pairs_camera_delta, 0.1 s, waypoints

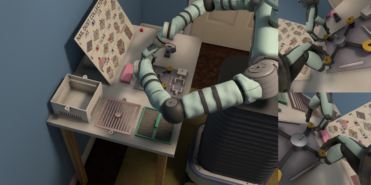R 46 -145 1542, -1 62 78, -97 20 -17, 24, tips 13 20 104, 20 56 106, 6 58 106. L 13 -62 1477, -1 63 77, 15 77 -63, 24, tips 14 -20 105, 20 -57 106, 5 -57 106. Base. Camera 1166, 1 -62 -78

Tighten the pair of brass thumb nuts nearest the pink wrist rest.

R: position x=-2 y=-1 z=-1 rotation rx=-0.2 ry=-8.9 rz=-11.0 grip=+7 thumb thumb_x=+0 thumb_y=-2 thumb_z=+0 index index_x=+0 index_y=+6 index_z=+0 middle middle_x=+0 middle_y=+2 middle_z=+0 | L: position x=+1 y=-1 z=+1 rotation rx=+0.8 ry=-8.5 rz=-10.6 grip=+5 thumb thumb_x=+0 thumb_y=+1 thumb_z=+0 index index_x=-1 index_y=-4 index_z=-1 middle middle_x=+0 middle_y=-4 middle_z=-1 | base forward=+0 left=+0 turn_left=+0.0
